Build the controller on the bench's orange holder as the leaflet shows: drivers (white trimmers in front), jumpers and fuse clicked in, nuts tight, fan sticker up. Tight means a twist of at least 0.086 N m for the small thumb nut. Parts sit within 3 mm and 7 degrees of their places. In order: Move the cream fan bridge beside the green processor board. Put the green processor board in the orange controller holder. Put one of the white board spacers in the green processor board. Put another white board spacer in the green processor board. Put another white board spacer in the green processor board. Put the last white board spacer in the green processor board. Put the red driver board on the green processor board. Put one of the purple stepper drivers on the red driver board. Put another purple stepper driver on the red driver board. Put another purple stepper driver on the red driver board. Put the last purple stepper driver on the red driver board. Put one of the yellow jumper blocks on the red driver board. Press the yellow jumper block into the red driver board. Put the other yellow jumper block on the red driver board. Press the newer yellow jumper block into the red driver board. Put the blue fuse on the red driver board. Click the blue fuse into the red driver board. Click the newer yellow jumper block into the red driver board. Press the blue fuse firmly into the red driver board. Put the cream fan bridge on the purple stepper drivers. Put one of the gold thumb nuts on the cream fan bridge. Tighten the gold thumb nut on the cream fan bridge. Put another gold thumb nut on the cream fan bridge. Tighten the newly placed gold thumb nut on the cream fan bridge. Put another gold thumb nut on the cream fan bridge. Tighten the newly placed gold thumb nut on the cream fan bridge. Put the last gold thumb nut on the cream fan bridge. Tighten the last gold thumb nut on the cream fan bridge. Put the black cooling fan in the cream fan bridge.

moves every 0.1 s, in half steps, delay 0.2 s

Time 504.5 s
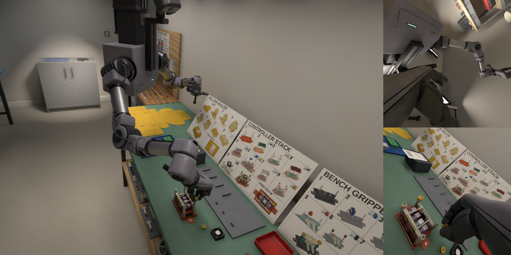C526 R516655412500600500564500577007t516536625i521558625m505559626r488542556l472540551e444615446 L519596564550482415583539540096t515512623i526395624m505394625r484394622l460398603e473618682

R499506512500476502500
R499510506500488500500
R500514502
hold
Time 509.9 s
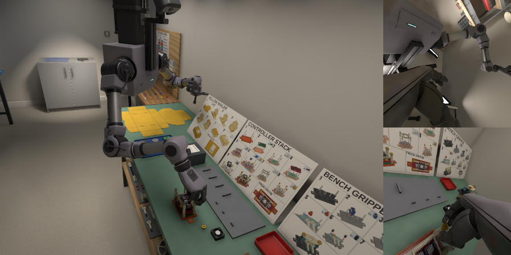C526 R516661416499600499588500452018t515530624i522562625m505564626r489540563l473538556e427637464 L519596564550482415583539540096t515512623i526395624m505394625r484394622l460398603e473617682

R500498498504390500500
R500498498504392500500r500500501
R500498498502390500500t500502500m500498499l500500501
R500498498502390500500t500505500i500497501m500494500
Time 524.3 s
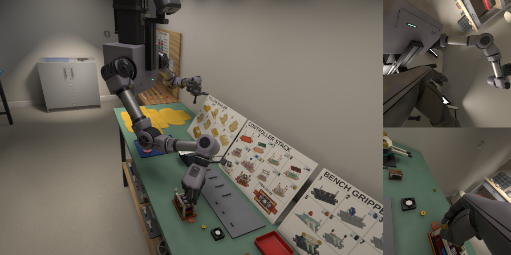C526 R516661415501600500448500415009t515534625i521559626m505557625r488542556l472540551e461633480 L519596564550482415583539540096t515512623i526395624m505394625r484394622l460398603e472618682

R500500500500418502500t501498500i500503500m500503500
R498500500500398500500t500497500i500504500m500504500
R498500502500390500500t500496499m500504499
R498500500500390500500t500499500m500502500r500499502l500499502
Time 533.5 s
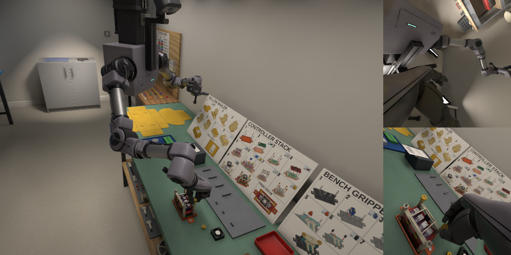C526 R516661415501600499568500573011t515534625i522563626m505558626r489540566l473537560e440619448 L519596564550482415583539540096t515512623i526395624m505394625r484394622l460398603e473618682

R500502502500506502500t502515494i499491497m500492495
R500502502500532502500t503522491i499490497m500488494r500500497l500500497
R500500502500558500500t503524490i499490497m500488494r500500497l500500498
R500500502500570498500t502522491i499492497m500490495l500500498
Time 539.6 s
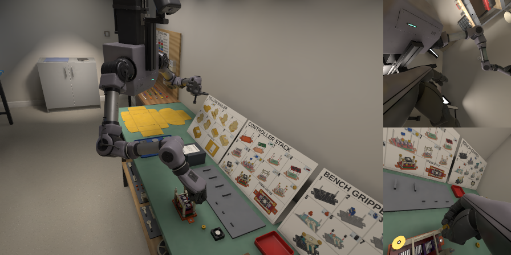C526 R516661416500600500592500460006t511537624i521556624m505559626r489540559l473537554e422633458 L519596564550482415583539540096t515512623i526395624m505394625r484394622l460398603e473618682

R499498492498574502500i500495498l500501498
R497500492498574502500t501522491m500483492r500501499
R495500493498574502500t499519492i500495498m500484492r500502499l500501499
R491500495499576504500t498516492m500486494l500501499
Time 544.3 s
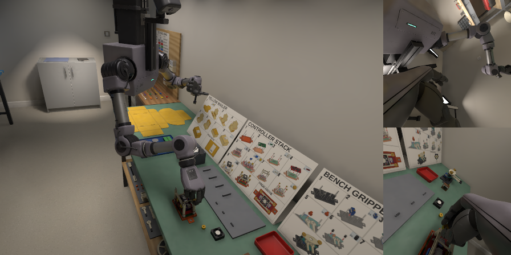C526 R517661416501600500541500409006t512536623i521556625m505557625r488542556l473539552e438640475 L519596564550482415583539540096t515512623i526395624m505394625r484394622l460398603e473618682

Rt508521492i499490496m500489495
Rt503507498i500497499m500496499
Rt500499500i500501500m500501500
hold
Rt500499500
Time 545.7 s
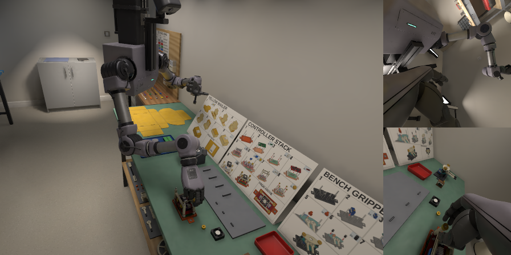C526 R516661416500600500534500406024t514528624i522567625m505566625r488541562l473538557e440640477 L519596564550482415583539540096t515512623i526395624m505394625r484394622l460398603e473618682

Rl500500501
R500498500t500499500i500501500m500501500
R500490500t500499500
R500478498
R502468498500496500500
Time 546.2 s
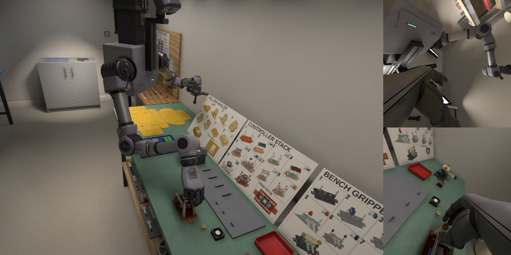C526 R516661416500600500534500406023t515528625i522566626m505566625r489540566l473537559e440640477 L519596564550482415583539540096t515512623i526395624m505394625r484394622l460398603e473618682

R503462496500490500500
R507472489500478500500
R508486483500466500500
R509496479500452500500
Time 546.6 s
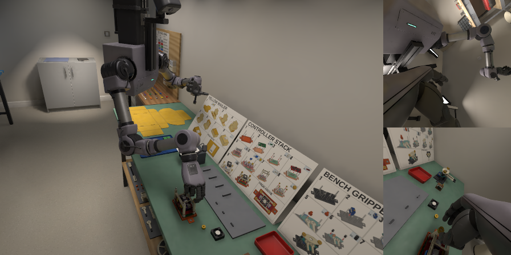C526 R517655415500600499537499407025t515527625i522567625m505567625r489540566l473537560e441639474 L519596564550482415583539540096t515512623i526395624m505394625r484394622l460398603e473618682

R511500474500440500500
R512502470500436500500
R514506468502434500500
R514520470502434498500
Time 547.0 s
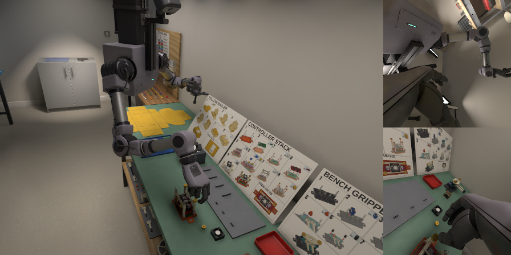C526 R519653411499600499566500425025t515527625i522567625m505567625r489540566l473537560e436635465 L519596564550482415583539540096t515512623i526395624m505394625r484394622l460398603e473617682

R514534470500434498500
R512552470500432498500
R514564470502434500500
R513564472502442500500
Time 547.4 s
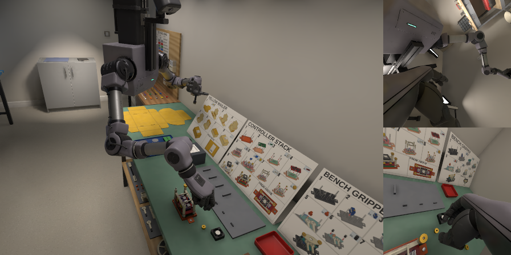C526 R522657404499600499594501466025t515527625i522567625m505567625r489540566l473537560e433628455 L519596564550482415583539540096t515512623i526395624m505394625r484394622l460398603e473618682

R511554478500452498500
R508540485500464498500
R505524491500478500500
R501510496498490500500
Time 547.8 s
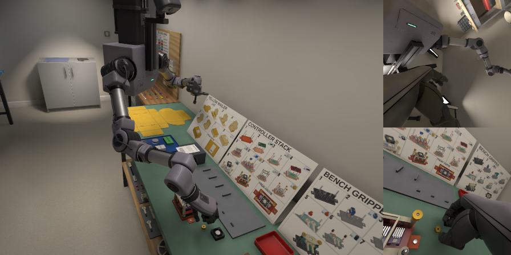C526 R524670399500600500600500509025t515527625i522567625m505567625r489540566l473537560e444621451 L519596564550482415583539540096t515512623i526395624m505394625r484394622l460398603e473618682

hold
R498502500
hold
R500502502
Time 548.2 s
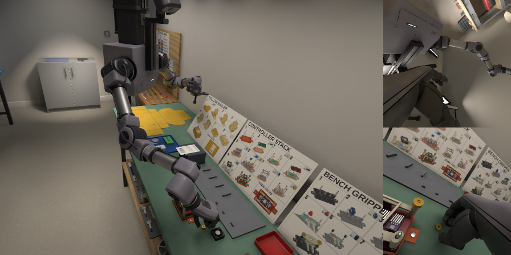C526 R525674397500600500598500519025t515527625i522567625m505567625r489540566l473537560e449617451 L519596564550482415583539540096t515512623i526395624m505394625r484394622l460398603e473618682

R501512508
R502522514
R501522512
R501518508t500503500i500498500m500498500
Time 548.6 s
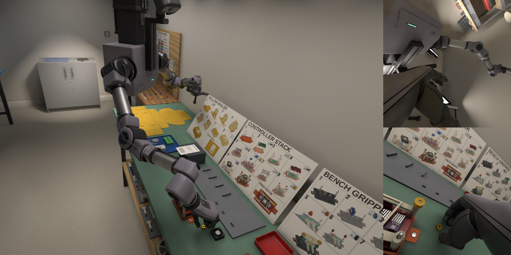C526 R525675398500600499598500519025t515527625i522567625m505567625r489540566l473537560e449618451 L519596564550482415583539540096t515512623i526395624m505394625r484394622l460398603e473618682

R500512504t500506500i499495500m500495500
R500508502i499495500m500495500
Rt500505500i499494500m500495500
Rt500505500i499494500m500495500
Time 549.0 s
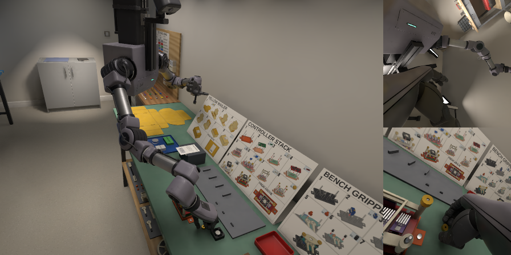C526 R525679400500600500598500519020t515530625i522565626m505565625r489540566l473537560e449619452 L519596564550482415583539540096t515512623i526395624m505394625r484394622l460398603e473618682

Rt500505500i499494500m500495500
Rt500501500i499494500m500499500
Rt501504499i500498499m500498499
R498492500t501509497i500496498m500496498r500500498l500500498
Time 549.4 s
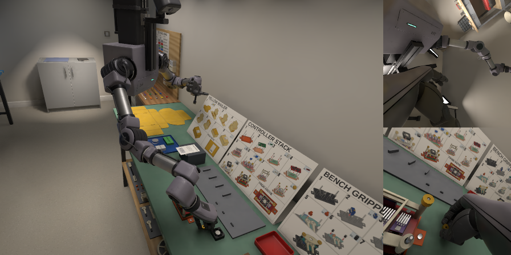C526 R525679400500600499598500519010t515534625i521558626m505559626r489540566l473537560e449619453 L519596564550482415583539540096t515512623i526395624m505394625r484394622l460398603e473618682

R498480500500498500500t501512496m500495498r500500497
R494462503500492500500t501509497m500496498l500500497
R491444505502484500500r500500497
R479434511502472500500i500495498r500500497l500500498
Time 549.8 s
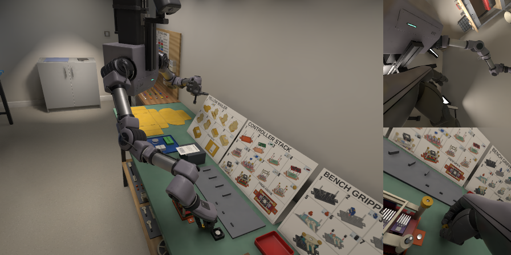C526 R525677400500600499598500520008t515535624i521558626m505559626r489540564l473537558e448620452 L519596564550482415583539540096t515512623i526395624m505394625r484394622l460398603e473618682

R470432516500460500500t501509497i500494498m500495498l500500498
R462434521500448500500t501511497r500501497l500500498
R457442523502440502500l500500498
R457462523502438502500r500501497l500501498
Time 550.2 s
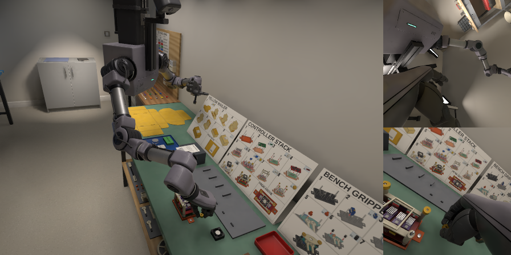C526 R521664402500600499592500538008t515535624i521557625m505559625r489540560l473537556e443618448 L519596564550482415583539540096t515512623i526395624m505394625r484394622l460398603e473618682

R455478524502436502500l500501498
R459492523502442502500
R466498520502452500500r500501499l500501498
R478502515502466500500
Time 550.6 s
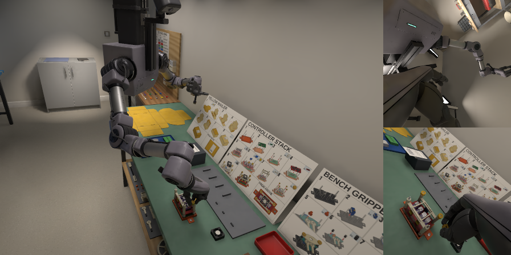C526 R512655407500600499566501575007t515536624i521558626m505559625r488542557l473538553e442613444 L519596564550482415583539540096t515512623i526395624m505394625r484394622l460398603e473618682

R485506510502478502500
R493510505500490502500
R498514502t500510497l500501500
R500510500
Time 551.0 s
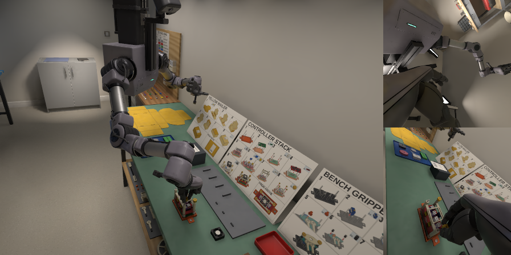C526 R506655411500600500544500590007t515536624i521558626m505559625r488543556l472539551e443613444 L519596564550482415583539540096t515512623i526395624m505394625r484394622l460398603e473618682

hold
hold
hold
R498502498502500498500
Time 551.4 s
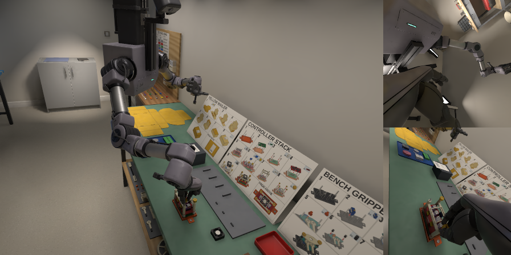C526 R506657411500600500543500590007t515536624i521558626m505559625r488543556l472540551e444613445 L519596564550482415583539540096t515512623i526395624m505394625r484394622l460398603e473618682

R496504499503500496500
R498506498
R500508500
R502506502
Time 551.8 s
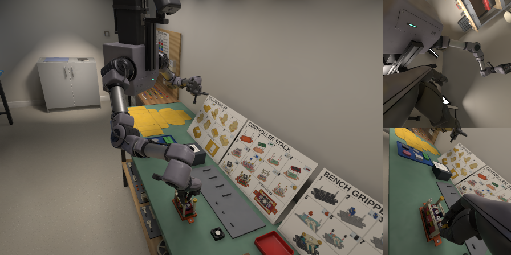C526 R506657411501600501543499590007t515536624i521558626m505559625r488543556l472540551e443613445 L519596564550482415583539540096t515512623i526395624m505394625r484394622l460398603e473618682

R500506502
R500506500
R500508500
hold
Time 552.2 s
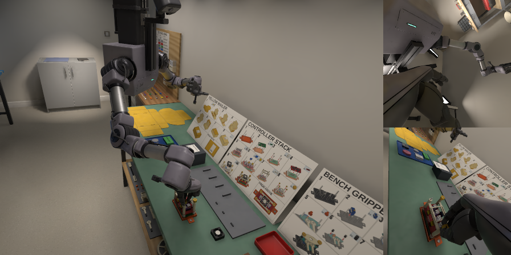C526 R506659411502600501543498590007t515536624i521558626m505559625r488543556l472540551e443614445 L519596564550482415583539540096t515512623i526395624m505394625r484394622l460398603e473618682

hold
hold
R500502500
R500504500
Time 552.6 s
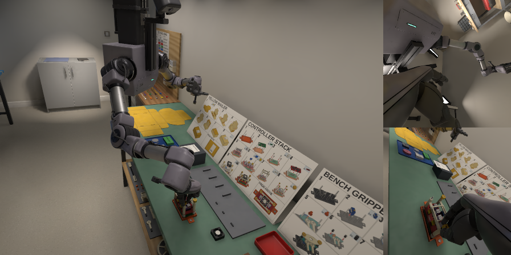C526 R505660411502600501543498590007t515536624i521558626m505559625r488543556l472540551e443614445 L519596564550482415583539540096t515512623i526395624m505394625r484394622l460398603e473618682

R500506500
hold
hold
R502502500498546502500t501513495i499493497m500494497
R502500500499594504500t502516494i499491497m500492496
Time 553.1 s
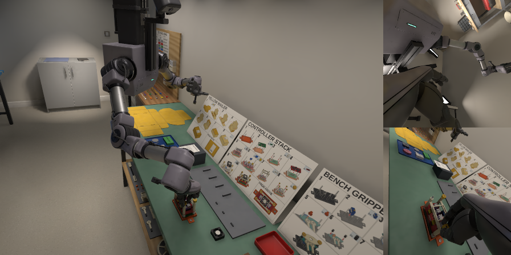C526 R505660411502600501543498590007t515536624i521557626m505559625r488543556l472540551e443614445 L519596564550482415583539540096t515512623i526395624m505394625r484394622l460398603e473618682

R500500502498612502500i499489496
R500500500500612500500
R502500502500614498500
R502500500500610496500
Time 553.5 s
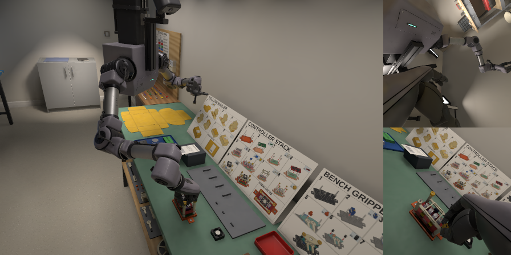C526 R506661411499600499583501556006t515537624i521558626m505558625r488543556l472540551e424618444 L519596564550482415583539540096t515512623i526395624m505394625r484394622l460398603e473617682

R502500500500610496500
R502500500500612498500
R502500498498612500500
R502500498498616500500
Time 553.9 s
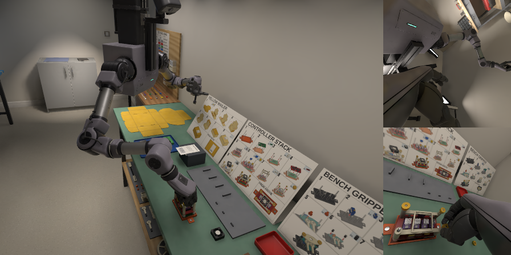C526 R506661411499600501597501476006t515536624i521558625m505558625r488543556l472540551e409624448 L519596564550482415583539540096t515512623i526395624m505394625r484394622l460398603e473618682

R502500498498616500500m500494498
R501500496498616500500t501513495i499492497m500496498
R500500496498616502500t500505498i500497499m500498499
R500498498499610504500t500501500i500501500m500501500
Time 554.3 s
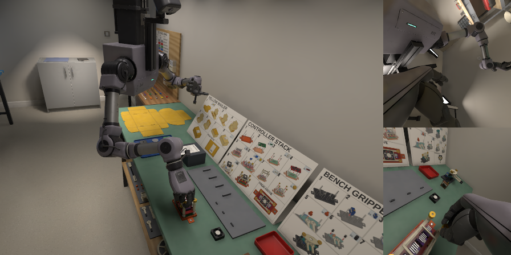C526 R506661411501600501557501418006t515536624i521557625m505557624r488543556l472540551e424638466 L519596564550482415583539540096t515512623i526395624m505394625r484394622l460398603e473618682

R500498500499570504500t501500500
R498500500498518502500i500502500m500501500
R496500499498462502500t501500500m500501500
R498500498498420500500t500498500i500503500m500503500
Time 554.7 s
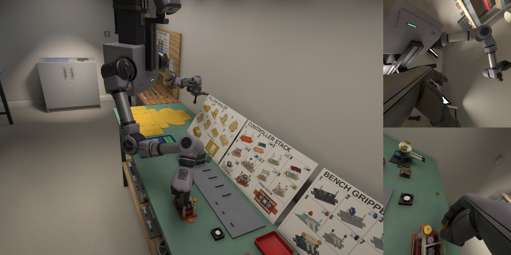C526 R507660411501600501479501402010t514534624i521558625m505559625r488543556l472540551e445638475 L519596564550482415583539540096t515512623i526395624m505394625r484394622l460398603e473618682

R498500500500398500500i500503500
R496500500500388500500t500498499
R498498500500386498500m500500499
R498498502502384498500i500501500r500500501l500500501
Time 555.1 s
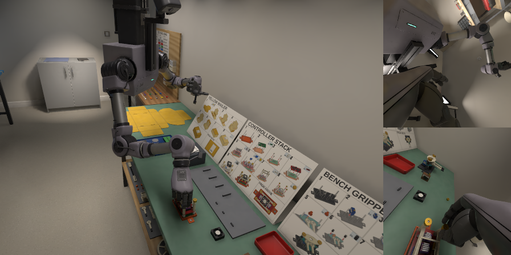C526 R506661411499600500527500404014t515532625i522561625m505561625r488543556l472540551e431640471 L519596564550482415583539540096t515512623i526395624m505394625r484394622l460398603e473617682

R498498502502386498500m500501500r500499505l500499504
R500498500502386498500t500500501m500501501l500499504
R500498498502388498500r500499505l500499505
R500496498504392498500r500499505l500499504
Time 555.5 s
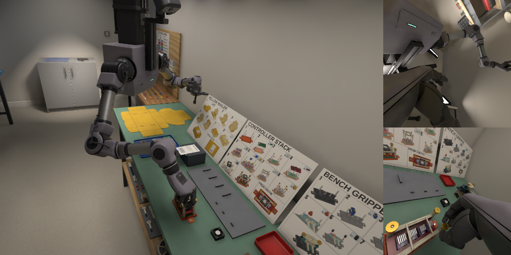C526 R506661411499600499590501457016t515531624i522563625m505561624r488542558l472540552e411628453 L519596564550482415583539540096t515512623i526395624m505394625r484394622l460398603e473617682

R500496498504390500500l500499504
R500496500502390500500t500502500i500499500r500499503
R502498500502384498500t500505500i500499500m500496500
R502498500502388500500t500506500
